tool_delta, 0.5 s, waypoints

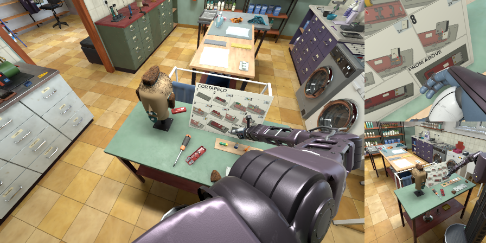R 295 677 435, -68 64 35, 73 56 39, 41, tips 13 12 105, 20 66 105, 5 67 105, -8 34 55, -18 33 50. Base. Head -35 53. Camera 1652, 0 80 60, 100 0 0

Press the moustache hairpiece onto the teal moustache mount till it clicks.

R371583382454478543501t500500499i499500500m500500500r500500500l500500500 B500500500
